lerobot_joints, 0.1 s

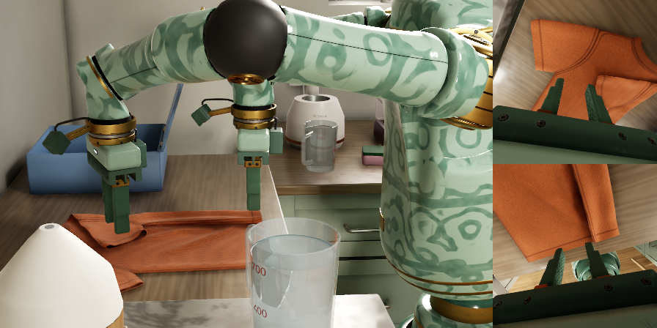R joints 98 0 -90 102 123 -111 135, 373 76 66, 0 0 -100, 4 -100 0, 34. L joints 119 32 -119 87 132 -85 105, 565 195 73, 0 0 -100, 51 -86 1, 36. Torso joints 251. Base. Camera 315 1126 460, 6 -95 -31, -100 -6 0
{"right_j1.pos": 98.2, "right_j2.pos": 0.1, "right_j3.pos": -89.7, "right_j4.pos": 102.1, "right_j5.pos": 122.7, "right_j6.pos": -110.9, "right_j7.pos": 135.5, "right_grip.pos": 31, "left_j1.pos": 119.5, "left_j2.pos": 31.9, "left_j3.pos": -118.9, "left_j4.pos": 87.3, "left_j5.pos": 131.6, "left_j6.pos": -85.5, "left_j7.pos": 104.6, "left_grip.pos": 33, "t1.pos": 251.1, "forward.pos": 0.0, "left.pos": 0.0, "turn_left.pos": 0.0}

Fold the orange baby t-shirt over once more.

{"right_j1.pos": 98.2, "right_j2.pos": 0.0, "right_j3.pos": -89.7, "right_j4.pos": 102.0, "right_j5.pos": 122.7, "right_j6.pos": -110.9, "right_j7.pos": 135.5, "right_grip.pos": 31, "left_j1.pos": 119.4, "left_j2.pos": 32.0, "left_j3.pos": -118.9, "left_j4.pos": 87.3, "left_j5.pos": 131.6, "left_j6.pos": -85.5, "left_j7.pos": 104.5, "left_grip.pos": 33, "t1.pos": 251.1, "forward.pos": 0.9, "left.pos": 0.0, "turn_left.pos": 1.3}
